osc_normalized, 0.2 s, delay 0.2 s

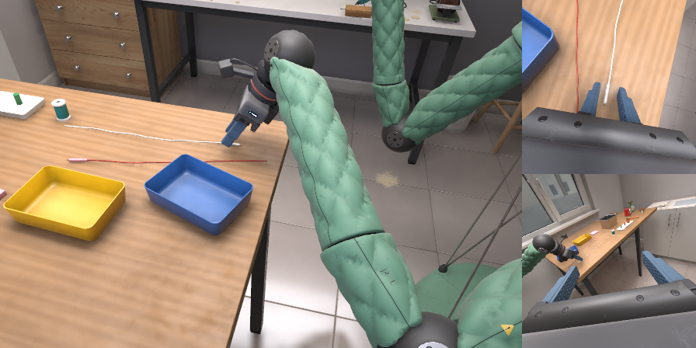R 655 -383 224, 80 57 -19, 57 -82 -4, 110. L 823 30 27, 51 -3 -86, -5 -100 0, 30. Camera 714 687 504, 5 -75 -66, -100 -9 3

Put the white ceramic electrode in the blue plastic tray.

[0.000, 0.000, 0.000, 0.000, 0.000, 0.000, -1.00, 0.000, -0.002, -0.033, 0.000, 0.000, 0.000, 0.45]
